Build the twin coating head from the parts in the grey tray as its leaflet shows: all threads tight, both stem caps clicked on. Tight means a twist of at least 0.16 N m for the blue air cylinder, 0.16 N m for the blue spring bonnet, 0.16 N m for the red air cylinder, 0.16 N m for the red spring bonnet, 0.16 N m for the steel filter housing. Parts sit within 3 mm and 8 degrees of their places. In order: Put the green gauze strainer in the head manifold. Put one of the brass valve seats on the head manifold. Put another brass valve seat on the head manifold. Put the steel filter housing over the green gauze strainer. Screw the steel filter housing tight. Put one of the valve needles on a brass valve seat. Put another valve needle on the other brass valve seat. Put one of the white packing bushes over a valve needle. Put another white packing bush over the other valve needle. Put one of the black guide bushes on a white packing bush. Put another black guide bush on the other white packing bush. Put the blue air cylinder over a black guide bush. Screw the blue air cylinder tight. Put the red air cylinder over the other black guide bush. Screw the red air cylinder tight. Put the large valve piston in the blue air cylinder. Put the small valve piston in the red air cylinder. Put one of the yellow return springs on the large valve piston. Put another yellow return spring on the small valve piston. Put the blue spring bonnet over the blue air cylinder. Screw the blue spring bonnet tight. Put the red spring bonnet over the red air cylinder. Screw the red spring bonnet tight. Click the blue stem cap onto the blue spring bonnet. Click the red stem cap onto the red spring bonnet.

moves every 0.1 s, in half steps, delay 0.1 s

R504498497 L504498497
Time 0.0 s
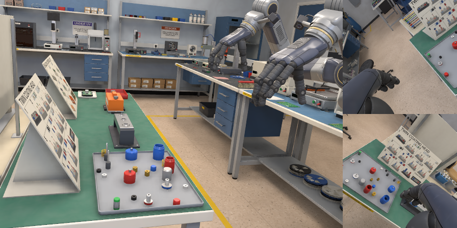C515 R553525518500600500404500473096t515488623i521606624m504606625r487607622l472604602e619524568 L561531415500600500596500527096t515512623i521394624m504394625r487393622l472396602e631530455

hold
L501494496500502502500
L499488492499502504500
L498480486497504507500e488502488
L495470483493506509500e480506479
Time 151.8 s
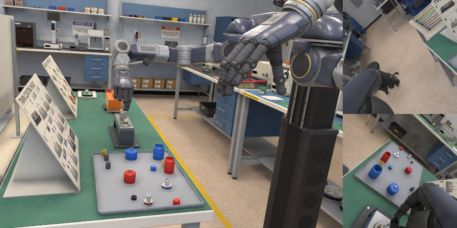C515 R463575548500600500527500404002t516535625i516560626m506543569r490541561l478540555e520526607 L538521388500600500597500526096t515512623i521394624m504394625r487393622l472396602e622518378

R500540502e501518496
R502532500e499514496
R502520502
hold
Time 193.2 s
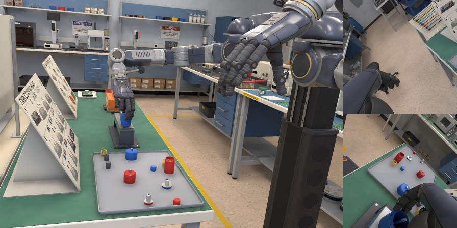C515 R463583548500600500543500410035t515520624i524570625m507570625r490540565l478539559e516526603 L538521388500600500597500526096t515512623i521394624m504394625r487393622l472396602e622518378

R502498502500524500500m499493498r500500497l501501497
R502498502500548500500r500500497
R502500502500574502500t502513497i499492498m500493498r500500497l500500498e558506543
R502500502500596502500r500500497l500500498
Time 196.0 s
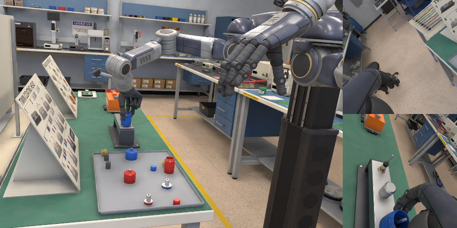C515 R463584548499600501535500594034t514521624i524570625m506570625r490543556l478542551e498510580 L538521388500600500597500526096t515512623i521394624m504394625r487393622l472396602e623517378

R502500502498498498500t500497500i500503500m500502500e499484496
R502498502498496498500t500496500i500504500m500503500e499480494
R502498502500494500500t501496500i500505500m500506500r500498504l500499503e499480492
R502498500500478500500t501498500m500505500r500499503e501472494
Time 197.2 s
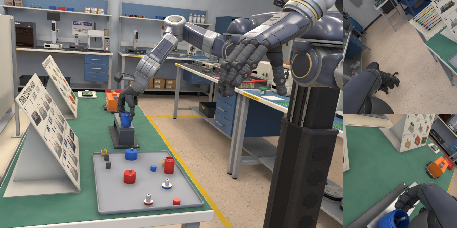C515 R463584548500600501434500575046t515516624i524577625m506578625r490541564l478540558e507497592 L538521388500600500597500526096t515512623i521394624m504394625r487393622l472396602e623517378

R500498502498396500500
R500498502498402500500r500499501l500499501
R502500500498410500500e564492544
R502500502498422500500e547490528
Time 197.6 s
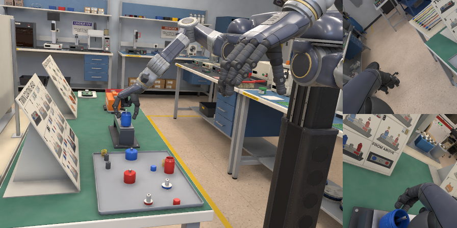C515 R463584548501600500400501507046t515516624i524577625m506578625r490540566l479539559e523496608 L538521388500600500597500526096t515512623i521394624m504394625r487393622l472396602e623517378

R498498502498438500500e531488517
R496498503498450500500e518496509
R500498502498456500500e514502508
R500498502498456502500
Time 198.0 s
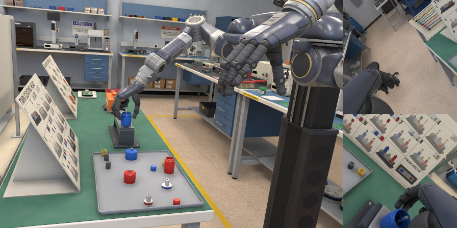C515 R463584548501600501409501459046t515516624i524577625m506578625r490540566l478539560e530495612 L538521388500600500597500526096t515512623i521394624m504394625r487393622l472396602e623517378

R500498502500454502500e518552521
R500498502500450500500e521598527
R502500502500446500500e518612521
R502500500498444500500e507608505
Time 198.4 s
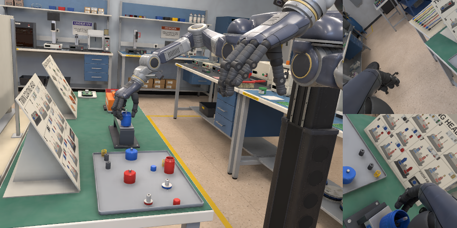C515 R463584548500600501428501430046t515516624i524577625m506578625r490540566l478539560e534505616 L538521388500600500597500526096t515512623i521394624m504394625r487393622l472396602e623517378

R500498500500428500500e487610486
R500500502500408500500
R502500502500398500500
R502498500500396502500e420506449
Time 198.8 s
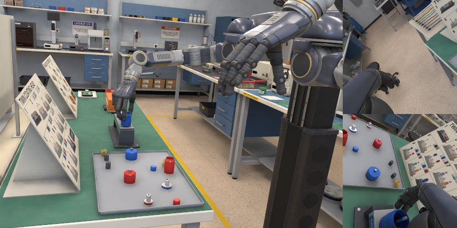C515 R463584548500600500474500403046t515516624i524577625m506578625r490540566l478539560e532527614 L538521388500600500597500526096t515512623i521394624m504394625r487393622l472396602e623517378

R502498500500412502500
R502498500502434500500
R502498500502462500500e465486474
hold
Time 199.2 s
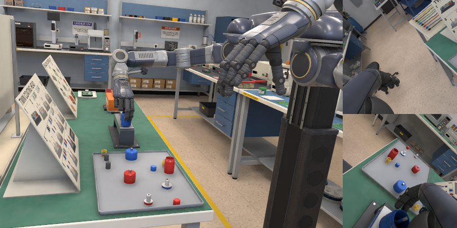C515 R463584548500600499538499407046t515516624i524577625m506578625r490540566l478539560e518528604 L537521388500600500597500526096t515512623i521394624m504394625r487393622l472396602e623517378

hold
hold
R500500502t500502500i500498500m500498500
Rt500505500i500495500m500495500
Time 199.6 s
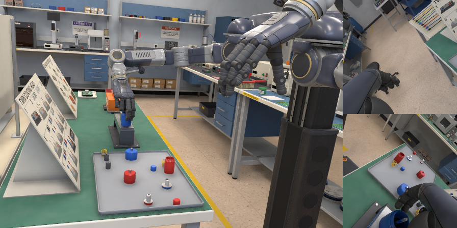C515 R463584548500600500543500410046t515516624i524577625m506578625r490540566l478539560e516527603 L538521388500600500597500526096t515512623i521394624m504394625r487393622l472396602e623517378

hold
Rt500504500i500495500m500495500
Rt500503500i500495500m500495500
Rt500498500i500495500m500495500
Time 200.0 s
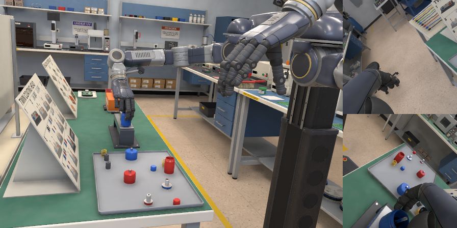C515 R463584548500600500543500410037t515520624i524572625m506572625r490540566l478539560e516526603 L538521388500600500597500526096t515512623i521394624m504394625r487393622l472396602e623517378

Rt500501500i500499500m500499500
Rt501507499i499498499m500498499r500500499l501501499
Rt501514498i499496499m500496498r500500497l501500497
Rt501515498i499494499m500494498l501500497
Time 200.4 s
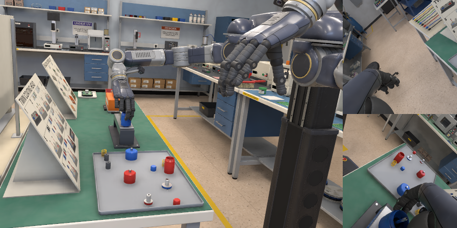C515 R463584548500600500543500410036t515520624i524570625m506571626r490540566l479539559e516526603 L538521388500600500597500526096t515512623i521394624m504394625r487393622l472396602e623517378

Ri499493499m500493498r500500497l501500497
R502498502500518500500t501514497i499492498m500492498r500500497l501500497
R502500502500540500500
R502500502500568500500r500500497l500500498e553508540
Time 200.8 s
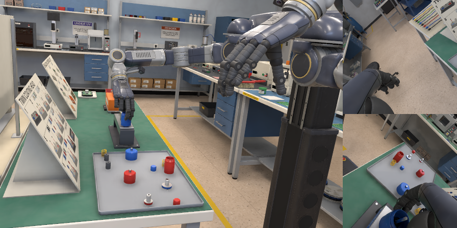C515 R463584548500600500538500408033t514522624i524570625m506571625r490540562l479539555e517527604 L538521388500600500597500526096t515512623i521394624m504394625r487393622l472396602e623517378

R502500502500590500500
R502500502500602502500r500501497l500501498e575490548
R502500502500604502500e566460543
R502500502500590500500
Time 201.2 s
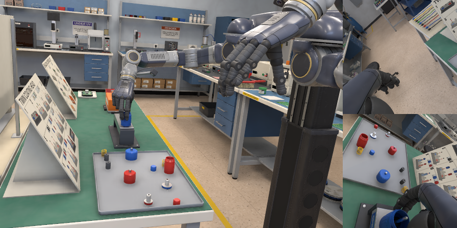C515 R463584548500600501478501403033t514522624i524570625m506571625r490540559l479539553e531527614 L538521388500600500597500526096t515512623i521394624m504394625r487393622l472396602e623517378

R502500502500572500500t503514497r500501499l500501499e521446515
R502500502500562500500e505438507 Le496502499
R502500502500558500500e489428496
R502500502500556500500r499501499l500501499
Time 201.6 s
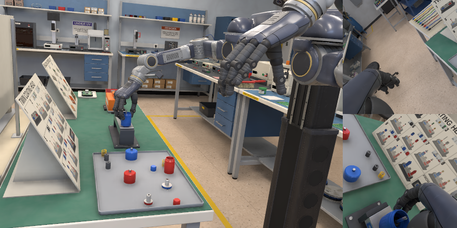C515 R463584548500600500428500431033t515522624i524570625m506570625r490541557l479541552e537515618 L538521388500600500597500526096t515512623i521394624m504394625r487393622l472396602e623517378

R504500501500556500500
R504500501500558500500
R502502500500566500500r500502499
R502500502500582500500e458546479 Le500500500
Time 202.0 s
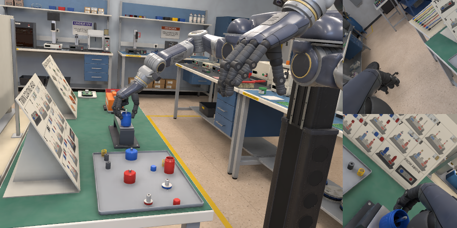C515 R463584548500600500406500467033t515523624i524570625m506571625r490542556l478542551e535509617 L538521388500600500597500526096t515512623i521394624m504394625r487393622l472396602e622518378

R502500502500596500500
R500500500502602500500e420542449
R500500500502606500500
R500500502502606500500e415538421
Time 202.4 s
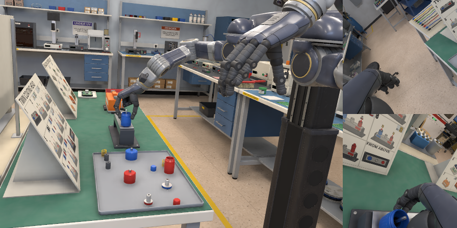C515 R463584548500600499405500532033t515522624i524570625m506570625r490543556l478542551e523519610 L538521388500600500597500526096t515512623i521394624m504394625r487393622l472396602e622518378

R502500502502606498500e426528421
R502500502502606498500e430492421
R502500502502606498500e436460424
R502500502502606498500e444444424
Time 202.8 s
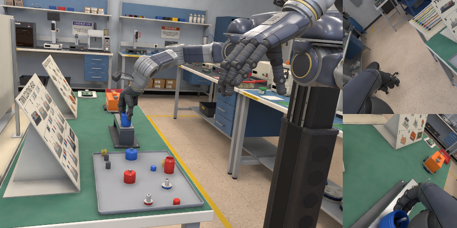C515 R463584548499600499456500590033t515522624i524569625m506570625r490543556l478542551e507523594 L538521388500600500597500526096t515512623i521394624m504394625r487393622l472396602e622518378

R502500502502598498500e459444436
R502500502500578498500e473456452 Le500500500
R502498500500554498500t502509499i500496500m500496499e484470466
R502498500500530498500t500501500i500499500m500499500e490480477
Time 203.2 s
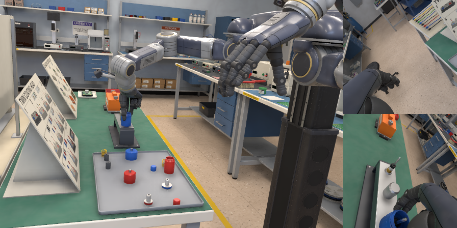C515 R463584548499600500524500597033t514522624i524569625m506570625r490543556l478542551e499512582 L538521387500600500597500526096t515512623i521394624m504394625r487393622l472396602e622518378

R502500502t500499500i500501500m500501500
Rt501498500i500503500m500502500e499484494
R502500500498496500500t501497500i500504500m500503500
R502498500500494500500t501495500i500506500m500506500r500499501l500499501e499484494
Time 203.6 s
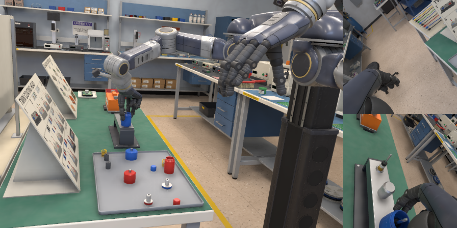C515 R463584548500600500537500593037t514520624i524571625m506572626r490543556l478542551e498508579 L538521388500600500597500526096t515512623i521394624m504394625r487393622l472396602e622518378

R502498502500488500500t501497500r500499502e498474490
R504500501500470500500r500498506l501498505
R502500502500446500500i500502500r500499504l501499504e507470507
R502498502500422498500r500499506l501498504
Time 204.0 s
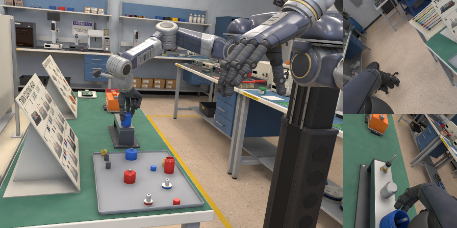C515 R463584548499600500525500597046t515516624i524576625m506577626r490542558l478540553e498504578 L538521388500600500597500526096t515512623i521394624m504394625r487393622l472396602e622518378

R502498502500404498500r500499505l500499504
R502500502498396500500r500498503l500500504
R502500502498396500500r500500502l500500502e544492568
R502500502500398500500r500500501l500500501e555514582
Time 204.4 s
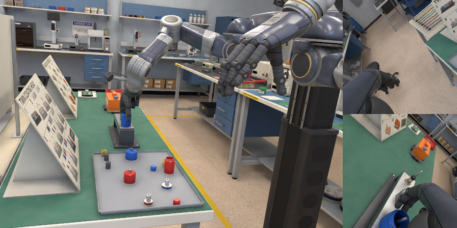C515 R463584548500600500458500591047t515516624i524578625m506578626r490540565l478539558e503497586 L538521388500600500597500526096t515512623i521394624m504394625r487393622l472396602e622518378

R502500502498396500500e570524589
R500498502498396500500
R500498502498400502500
R502498502498412502500l501500500e570496551
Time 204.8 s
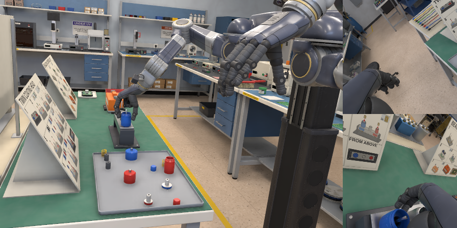C515 R463584548501600501406501535047t515516624i524578625m506578626r490540566l478539559e517499604 L538521388500600500597500526096t515512623i521394624m504394625r487393622l472396602e622518378

R502498502498420500500e557494537
R500498500498432500500e541494523
R498498502498446500500e522488508
R498500502498454500500e513488504
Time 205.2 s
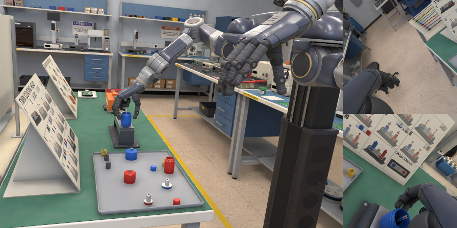C515 R463584548500600501403500474047t515516624i524578625m506578626r490540566l479539559e529496612 L538521388500600500597500526096t515512623i521394624m504394625r487393622l472396602e622518378

R498498502498456500500e509494503
R501498504500456500500
R500498502500454500500e518556523
R502500500500450500500e523604530
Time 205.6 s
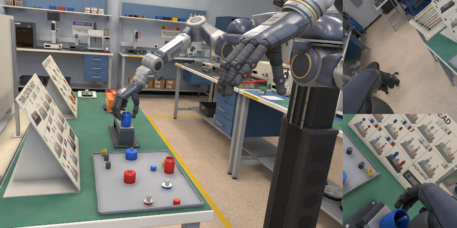C515 R463584548500600501417501444047t515516624i524578625m506578626r490540566l479539559e532495613 L538521388500600500597500526096t515512623i521394624m504394625r487393622l472396602e622518378

R502500502498446500500e520614521
R502498502498444500500e509610505
R500498500500428502500e485606484
R502500500502408502500
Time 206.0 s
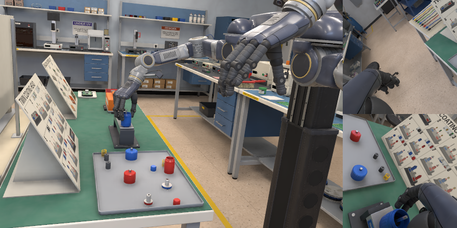C515 R463584549500600500445500416047t515516624i524578625m506578626r490540566l479539559e536518617 L538521388500600500597500526096t515512623i521394624m504394625r487393622l472396602e622518378

R502502500500396500500
R502500500500396500500e418506447
R502498500500414500500
R500496502502436500500
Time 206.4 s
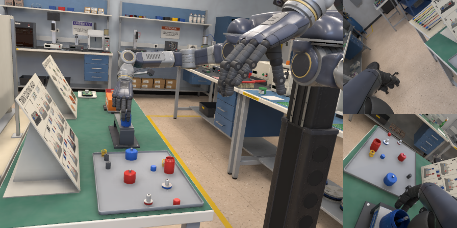C515 R463584548500600499514499401047t515516624i524578625m506578626r490540566l479539559e523528609 L537521388500600500597500526096t515512623i521394624m504394625r487393622l472396602e622518378

R502498502502464500500
hold
hold
hold
